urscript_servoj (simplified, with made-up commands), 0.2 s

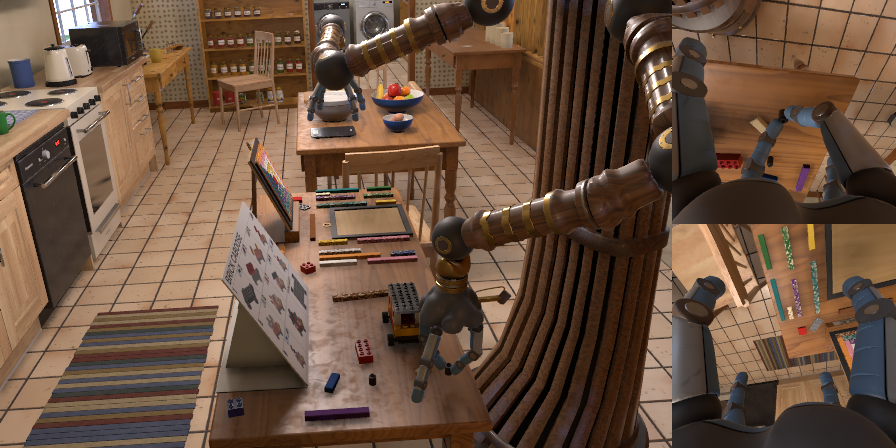R joints 29 66 79 95 -66 -102 -129, 259 -852 1074, 0 0 -100, 98 18 0, 195, tips 0 -110 179, 109 0 179, 0 109 179, -109 0 179. L joints 59 71 -127 108 57 -64 2, 526 277 810, 1 0 -100, -50 87 -1, 10, tips 0 15 178, 128 0 171, 0 -15 178, -129 0 171. Torso joints 483. Base. Camera 1150 1199 1598, -36 -85 -39, -91 41 -4
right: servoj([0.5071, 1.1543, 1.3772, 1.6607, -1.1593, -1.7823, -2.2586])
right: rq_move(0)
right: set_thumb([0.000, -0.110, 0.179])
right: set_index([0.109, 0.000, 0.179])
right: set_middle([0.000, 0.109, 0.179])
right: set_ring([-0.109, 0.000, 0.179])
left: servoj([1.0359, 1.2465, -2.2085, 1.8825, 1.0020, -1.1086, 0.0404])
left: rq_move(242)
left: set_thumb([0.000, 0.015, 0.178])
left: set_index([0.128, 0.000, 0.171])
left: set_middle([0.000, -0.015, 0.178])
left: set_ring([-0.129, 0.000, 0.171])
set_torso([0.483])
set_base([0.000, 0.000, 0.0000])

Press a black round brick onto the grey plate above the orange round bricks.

left: servoj([1.0427, 1.2679, -2.1909, 1.9146, 1.0207, -1.1293, 0.0444])
left: rq_move(255)
left: set_thumb([0.000, 0.006, 0.173])
left: set_index([0.121, 0.000, 0.176])
left: set_middle([0.000, -0.002, 0.171])
left: set_ring([-0.123, 0.000, 0.174])
set_base([0.000, 0.000, -0.0004])
